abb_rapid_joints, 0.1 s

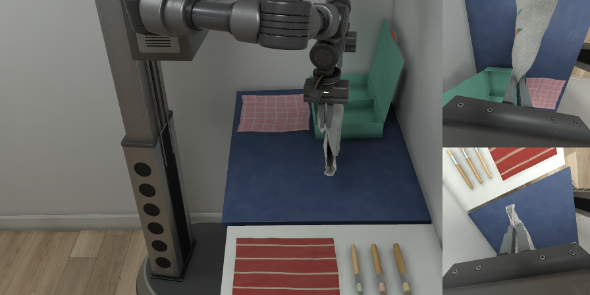R joints 96 28 -112 108 -70 0 -99, 489 -206 303, 0 1 -100, -100 4 0, 6. L joints 98 9 -113 97 -68 4 86, 501 78 309, 1 0 -100, -100 3 -1, 5. Torso joints 936. Base. Camera 555 -1422 1093, -23 78 -57, 97 22 -9
T_ROB_R: MoveAbsJ [96.4,28.3,-112.3,107.9,-69.7,-0.4,-99.3], vmax, fine, tool0;
T_ROB_R: g_MoveTo 6.2;
T_ROB_L: MoveAbsJ [97.6,9.1,-112.7,97.3,-67.6,4.4,86.1], vmax, fine, tool0;
T_ROB_L: g_MoveTo 5.0;
Set_torso [936.1];
Set_base [0.0,0.0,0.0];

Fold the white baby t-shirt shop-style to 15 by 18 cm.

T_ROB_R: MoveAbsJ [97.3,28.6,-112.2,106.7,-70.2,0.7,-100.9], vmax, fine, tool0;
T_ROB_R: g_MoveTo 5.1;
T_ROB_L: MoveAbsJ [97.9,8.9,-112.6,96.1,-67.9,5.1,85.2], vmax, fine, tool0;
T_ROB_L: g_MoveTo 0.0;
